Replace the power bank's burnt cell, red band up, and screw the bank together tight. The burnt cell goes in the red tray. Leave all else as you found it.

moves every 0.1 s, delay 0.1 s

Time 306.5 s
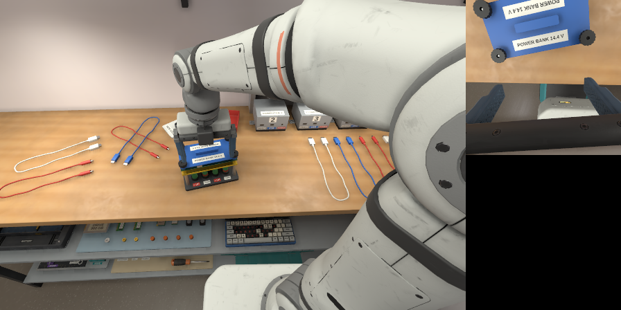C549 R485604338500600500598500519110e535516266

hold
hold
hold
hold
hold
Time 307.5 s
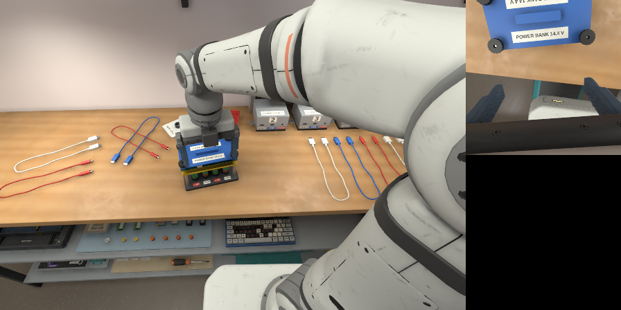C549 R487604337500600500597500525110e536516264

done
